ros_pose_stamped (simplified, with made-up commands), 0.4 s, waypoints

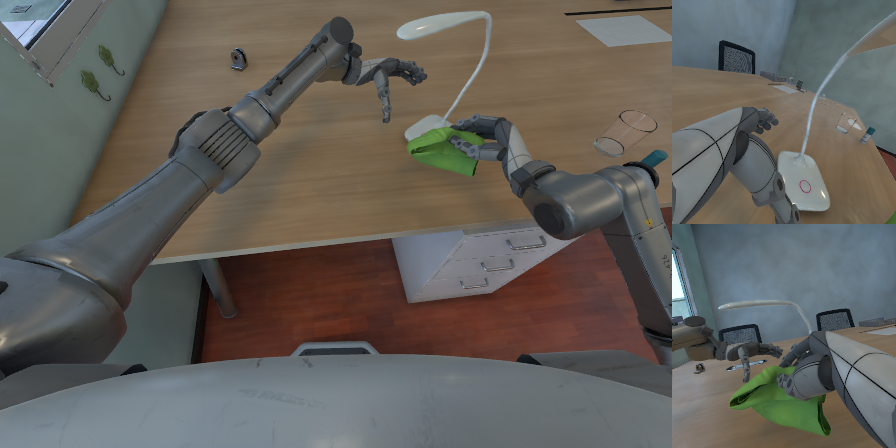R 541 -252 136, 54 62 -57, 84 -38 39, 2, tips 21 60 129, 25 82 135, 8 74 144, -11 64 132. L 742 -198 100, -44 -68 -58, -79 60 -10, 104, tips 6 31 122, 25 -133 121, 6 -135 121, -11 -134 117. Camera 123 -5 527, 52 -1 -86, -2 -100 0
right_pose: {position: {x: 0.5412, y: -0.2515, z: 0.1358}, orientation: {x: -0.692, y: -0.552, z: -0.457, w: 0.085}}
right_gripper: {position: 0.0017}
right_thumb: {thumb_x: 0.0206, thumb_y: 0.0601, thumb_z: 0.1291}
right_index: {index_x: 0.0249, index_y: 0.0823, index_z: 0.1355}
right_middle: {middle_x: 0.0078, middle_y: 0.0737, middle_z: 0.1437}
right_ring: {ring_x: -0.0113, ring_y: 0.0642, ring_z: 0.1315}
left_pose: {position: {x: 0.7416, y: -0.1978, z: 0.1000}, orientation: {x: 0.373, y: -0.808, z: 0.243, w: 0.386}}
left_gripper: {position: 0.1037}
left_thumb: {thumb_x: 0.0063, thumb_y: 0.0312, thumb_z: 0.1220}
left_index: {index_x: 0.0252, index_y: -0.1328, index_z: 0.1207}
left_middle: {middle_x: 0.0060, middle_y: -0.1345, middle_z: 0.1205}
left_ring: {ring_x: -0.0114, ring_y: -0.1344, ring_z: 0.1173}

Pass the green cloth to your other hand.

right_pose: {position: {x: 0.5411, y: -0.2511, z: 0.1362}, orientation: {x: -0.693, y: -0.551, z: -0.456, w: 0.084}}
right_gripper: {position: 0.0000}
right_thumb: {thumb_x: 0.0224, thumb_y: 0.0843, thumb_z: 0.1131}
right_index: {index_x: 0.0238, index_y: 0.0701, index_z: 0.1328}
right_middle: {middle_x: 0.0047, middle_y: 0.0377, middle_z: 0.1268}
right_ring: {ring_x: -0.0110, ring_y: 0.0576, ring_z: 0.1289}
left_pose: {position: {x: 0.6618, y: -0.1565, z: 0.1225}, orientation: {x: 0.333, y: -0.816, z: 0.261, w: 0.393}}
left_gripper: {position: 0.1033}
left_thumb: {thumb_x: 0.0074, thumb_y: 0.0251, thumb_z: 0.1258}
left_index: {index_x: 0.0251, index_y: -0.1251, index_z: 0.1271}
left_middle: {middle_x: 0.0060, middle_y: -0.1262, middle_z: 0.1272}
left_ring: {ring_x: -0.0114, ring_y: -0.1244, ring_z: 0.1245}
